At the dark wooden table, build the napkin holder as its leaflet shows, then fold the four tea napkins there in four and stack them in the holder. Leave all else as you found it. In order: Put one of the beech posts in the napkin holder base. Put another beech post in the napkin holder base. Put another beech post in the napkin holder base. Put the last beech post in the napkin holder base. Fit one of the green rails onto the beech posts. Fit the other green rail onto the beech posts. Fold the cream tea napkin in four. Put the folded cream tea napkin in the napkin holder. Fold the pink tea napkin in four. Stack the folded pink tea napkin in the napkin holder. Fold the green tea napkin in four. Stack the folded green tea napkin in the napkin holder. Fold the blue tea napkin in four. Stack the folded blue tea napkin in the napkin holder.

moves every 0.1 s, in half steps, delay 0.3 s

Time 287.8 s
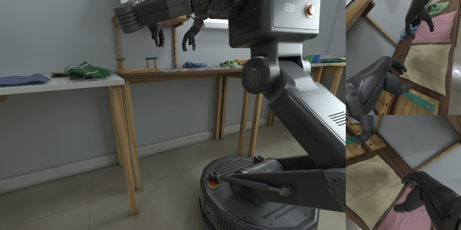C519 R532483544500600500438500579067t515504625i523586625m506586626r490540566l479539560e627438533 L484477520500600500467500406036t515478625i524428626m506428625r490460566l479460559e465459428

R500530504t500511500i500496500m500496500 L510514510502472501500
R500530504t500501500i500498500 L510514510500472500500
R500530504t501507499i500494499m500494498r500500498l500500498 L509514509500472500500
R501530503t500503500i500499500m500499500r500500501l501500500 L509516509500472500500
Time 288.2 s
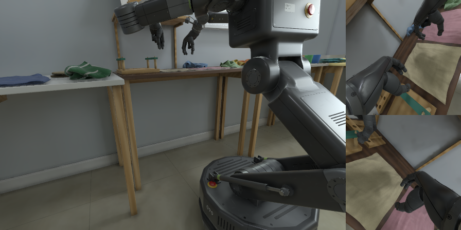C519 R531489545500600500440500580047t515513625i523575625m507575626r490540566l479539560e625441533 L485480522500600500485500401036t515478625i524428626m506428625r490460566l479460559e465460428

R502530501499502502500t500507499i500498500m500498499r500501500l500500499 L509518509500472500500
R502528501t500501500i500502500m500502500r500500501l500500501 L509522509500472500500
R502530501i500502500m500502500 L507536508499478502500
R502530501m500502501 L505554507499488502500
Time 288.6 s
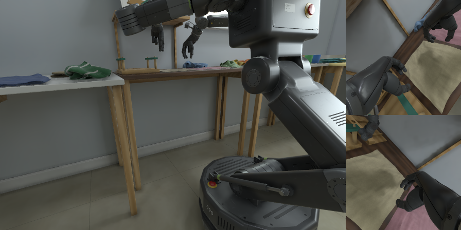C519 R530496546500600500440500580034t515521624i524570625m506570625r490540565l479539559e625444533 L487483524500600500504500400036t515478625i524428626m506428625r490460566l479460559e466462429

R502530501 L503568506500494500500e503522495
R502530501 L502570505
R501532498t500499500 L501574503500496500500
R500528500 L501570503
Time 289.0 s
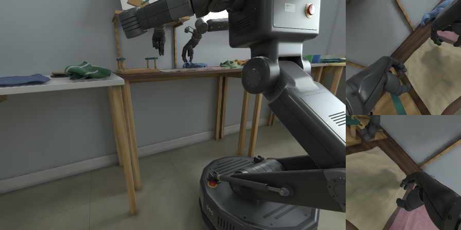C519 R530502546500600500441500581034t515522624i524572625m506572625r490540566l479539560e625447533 L487490526500600499519499402036t515478625i524428626m506428625r490460566l479460559e467465431

R502524501 L502558501
R502518501 L502542501502498501500
R503508499 L502522501
L503508499
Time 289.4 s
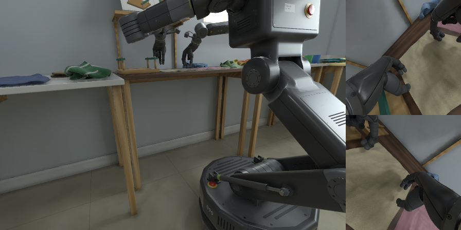C519 R530508547500600500441500581035t515522624i524572625m506572625r490540566l479539560e624451533 L487504527500600499521499402036t515478625i524428626m506428625r490460566l479460559e467469430

hold
hold
hold
R503502499502500501500 L503500499
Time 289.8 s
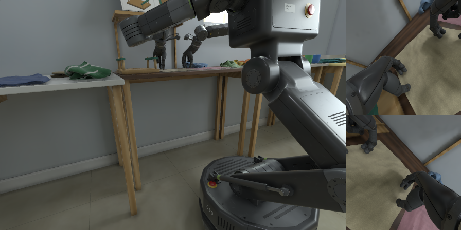C519 R530510547500600500441500581035t515522624i524572625m506572625r490540566l479539560e624452533 L487510527500600500522500402036t515478625i524428626m506428625r490460566l479460559e468472429

R503510499504500502500 L503508499502500501500
R503516499504500502500 L503516499504500502500
R501518498505500503500 L501520498506502501500
R501516498 L500514500
R502514496 L501510498
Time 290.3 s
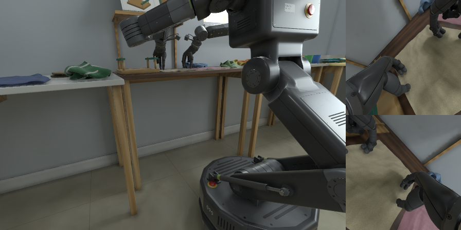C519 R530511547499600501441499581035t515522624i524572625m506572625r490540566l479539560e624452533 L487511527500600500522500402036t515478625i524428626m506428625r490460566l479460559e468472429

hold
hold
R502510501t501499501 L500508500
R502508501
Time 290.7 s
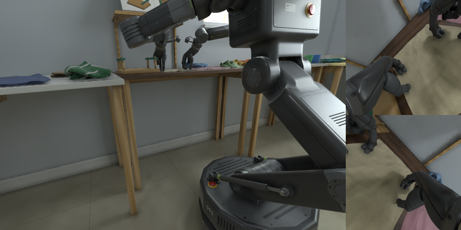C519 R530513547498600503441496580035t514522624i524572625m506572625r490540566l479539560e624454532 L487513527499600503521504402036t515478624i524428626m506428625r490460566l479460559e468474427

hold
Rt502499501
R503508499
hold
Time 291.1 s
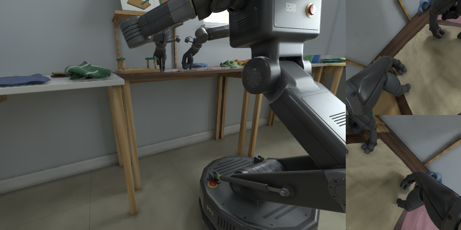C519 R530513547498600503441497580035t514522624i524572625m506572625r490540566l479539560e624454532 L487513527500600503521503402036t515478624i524428626m506428625r490460566l479460559e468474427

hold
R503508499t501505500i500496500m500495500 L501506498t500495500i500506500m500505500
R503506499
Rt501505500i500496500m500495500 Lt500495500i500506500m500505500
R504504502t501506500i500496500m500495500 L502504501t500495500i500506500m500505500
Ri500496500m500495500 Lt500495500i500506500m500505500
Rt501506500i500496500m500495500 Lt500494500i500506500m500505500
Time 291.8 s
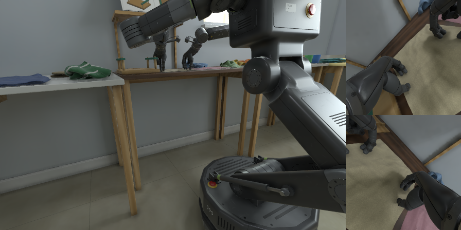C519 R530513547498600502441497580029t514524625i524569625m506568625r490540566l479539560e624454532 L487513527500600503521503402029t515477625i524433626m506433625r490460566l479460559e468474427

Rt500506500i500496500m500495500 Lt500494500i500506500m500505500
R503504499i500496500m500495500 Lt500494500i500506500m500505500
Rt500506500i500496501m500494500 Lt500493500i500507500m500505500
Rt500506500i500496501m500494500 L501504498t501493500i499507500m500505500
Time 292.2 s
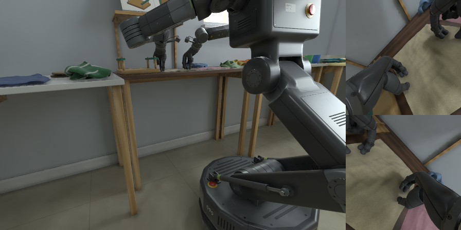C519 R530513547498600503441497580019t515529625i524564625m506562626r490540566l479539560e624454532 L487513528500600503521503402019t515473625i524440626m506439625r490460566l479460559e468474428

Rt501506500i500494500m500494500 Lt501492499i499507499m500505500
Rt501507499i500493499m500494499 Lt501492499i500506498m500506500
Rt501507499i500493499m500494499 L503504499t500493500m500506500
Rt500506500i500494500m500495500 Lt500494500m500506500
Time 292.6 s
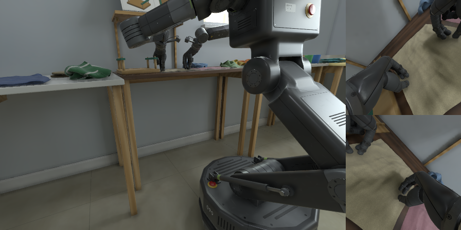C519 R530513547498600503441497580007t514535625i524559626m506554626r490540566l479539560e624454532 L487513527499600503521503402006t515467625i524448626m506445626r490460566l479460559e468474427

R503504499t500505500i500495500 Lt500493500
R503506499t500506500i500495499 Lt500491499
Ri499498499 Li499499501m500502499
Rt501511496i498495498m499494497r500500499l500500499 L502506501t501488495i498502499m499506497r500500499
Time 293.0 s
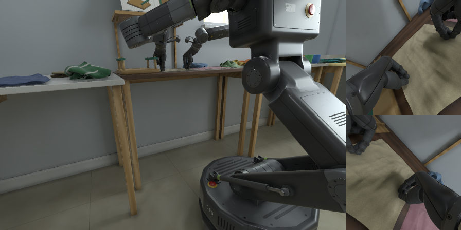C519 R530513547498600503441496580000t515540625i524551626m507549626r490540566l479539560e624454532 L487513527499600503521503402000t515462626i524452625m507452626r490460566l479460559e468474427

Rt502521492i497490496m499490494r500500497l501500497 Lt502478492i497509497m498509495r500500497l500500497
Rt503527489i496488495m498488493 Lt503473489i496512495m498512493
R504506500r500500497l501501497 L503506499r500500497
Rr500500497l501500497 Lr500500497l501499498
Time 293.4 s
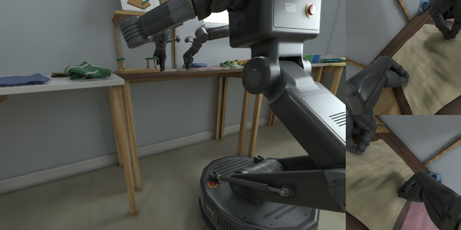C519 R530513547498600503441496580000t515541626i523548625m507548626r490540565l479539559e624454532 L487513527499600503521503402000t515459626i524451625m506452626r490460565l479460559e468474427

Rr500500497l500500498 Ll501499498
R504506500r500500497l500500498 Lr500500497l500499498
Rr500500497l500500498 Ll500500498
Rl500501498 Lr500499497l500500498
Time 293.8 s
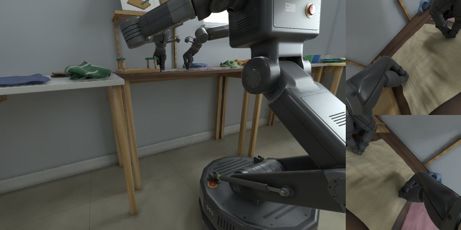C519 R530513547498600503441496580000t514541626i519548625m508547626r490540561l479539555e624454532 L487513528499600503521503402000t515455625i523450626m506455625r490460561l479460555e468474427

Rr500501498l500501498 Ll500499498
Ll500499498
Rl500501499 Lr500499499
Rr499501499l500501499
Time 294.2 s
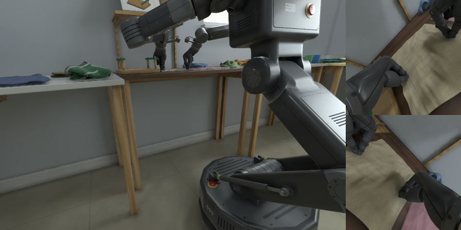C519 R530513547498600503441496580000t514541626i519548625m508547626r491540558l479540553e624454532 L487513528499600503521504402000t515455625i523450626m506455625r490460558l479459553e468474427

L503506499r499499499
Rr499501499 Lr499499499
Rr500502499
Lr500499499
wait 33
R504498500 L503498499
R504490500 L503490499
R504482502 L502482501
R502476501 L502476501
